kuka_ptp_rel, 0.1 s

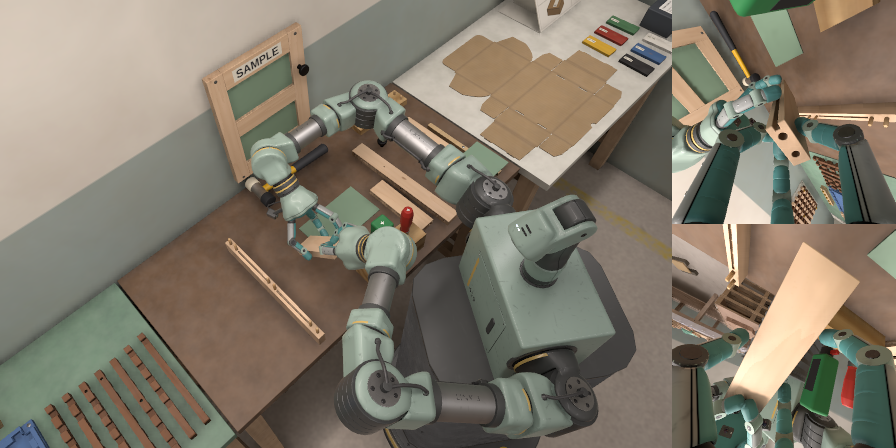R joints 105 59 -106 92 -71 110 -40, 406 -252 177, -42 60 -68, -82 -58 0, 89, tips 0 -52 147, 45 27 147, -46 27 147. L joints 114 1 -89 117 -130 75 -123, 386 -201 238, 40 -54 -74, -48 56 -67, 12, tips 0 22 146, 6 -8 142, -7 -8 142. Torso joints 276. Base. Camera 435 373 1233, -5 -54 -84, -99 15 -3

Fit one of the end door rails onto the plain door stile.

R: PTP_REL {A1 0.09, A2 0.00, A3 -0.01, A4 -0.12, A5 -0.05, A6 0.20, A7 -0.12}
R: GRIP(89.0)
L: GRIP(0.0)
L: SET_index({index_x 0.9, index_y 1.4, index_z 0.4})
